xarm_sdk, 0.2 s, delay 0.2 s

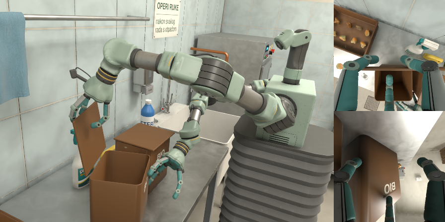R 387 396 116, 15 82 -55, -75 46 48, 136, tips 0 -76 147, 66 38 147, -66 38 146. L 588 559 380, 42 15 -90, 72 -65 23, 56, tips 0 37 146, 31 -18 146, -31 -18 146. Camera 21 1199 722, 38 -86 -34, -90 -43 8
right.set_servo_cartesian([386.8, 396.3, 115.8, 138.5, 43.3, -152.7])
right.set_gripper_position(812)
right.move_thumb(0.0, -75.8, 146.6)
right.move_index(66.2, 37.7, 147.0)
right.move_middle(-65.7, 37.6, 146.2)
left.set_servo_cartesian([587.7, 558.8, 379.5, 165.7, -22.5, 53.6])
left.set_gripper_position(334)
left.move_thumb(0.0, 37.0, 146.3)
left.move_index(30.7, -17.6, 145.8)
left.move_middle(-30.7, -17.6, 145.8)

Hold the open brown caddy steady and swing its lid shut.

right.set_servo_cartesian([387.2, 396.5, 115.0, 138.4, 43.1, -152.8])
right.set_gripper_position(813)
right.move_thumb(0.0, -75.6, 147.1)
right.move_index(66.1, 37.6, 147.1)
right.move_middle(-67.7, 36.7, 146.6)
left.set_servo_cartesian([508.3, 529.9, 384.8, 165.4, -22.8, 53.7])
left.set_gripper_position(128)
left.move_thumb(0.0, 20.2, 141.5)
left.move_index(10.8, -6.1, 138.6)
left.move_middle(-10.7, -6.1, 138.6)
